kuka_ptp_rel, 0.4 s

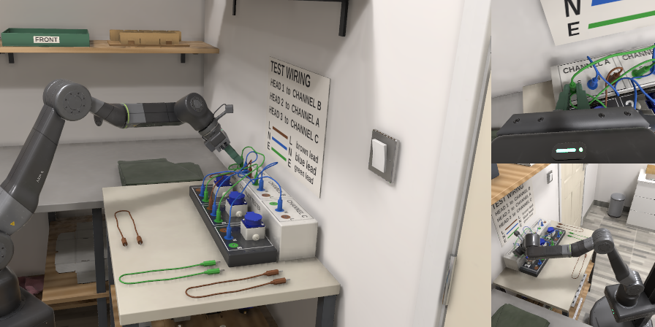R joints 11 41 54 -28 52 -137, 749 -273 129, 48 -46 -74, -68 -73 2, 12. Torso joints 258. Base. Camera -481 -1269 636, 75 59 -31, 63 -78 4

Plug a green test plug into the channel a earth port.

PTP_REL {A1 0.02, A2 0.38, A3 -0.26, A4 0.45, A5 0.39, A6 -0.34}
GRIP(0.0)
